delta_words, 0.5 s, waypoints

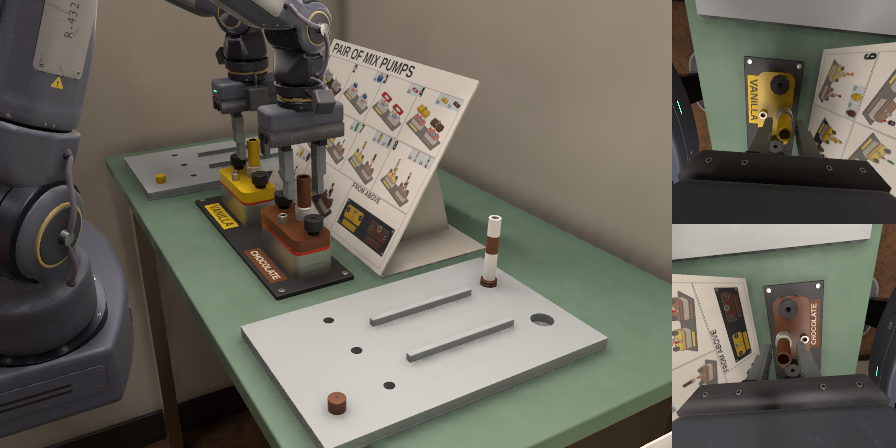R -51 338 850, 0 100 0, -88 0 -47, 35. L -143 338 1025, 0 100 0, 89 0 46, 32. Base. Camera 439, 0 42 91, 100 1 0

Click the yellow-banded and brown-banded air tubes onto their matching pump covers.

R right 1 up 18 tipaway 0 close 3 L up 23 away 2 tipaway 0 B500500500
